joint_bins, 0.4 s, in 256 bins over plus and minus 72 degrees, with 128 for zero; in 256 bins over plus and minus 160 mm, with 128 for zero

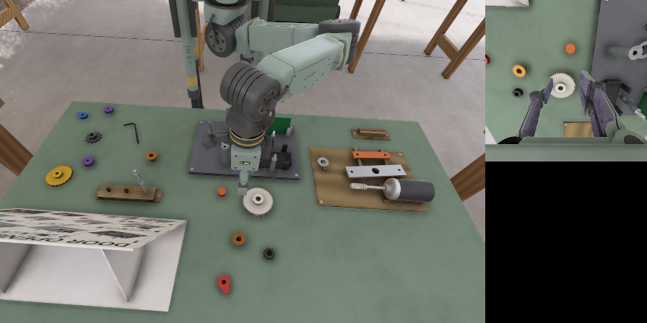R joints -49 105 79 98 73 99 49, 724 -15 936, -1 0 -100, -98 19 1, 46. Torso joints 606. Base. Camera 1026 -79 1411, -59 12 -80, 14 99 4

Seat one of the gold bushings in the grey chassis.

152 125 138 88 136 127 145 98 128 128 128 128
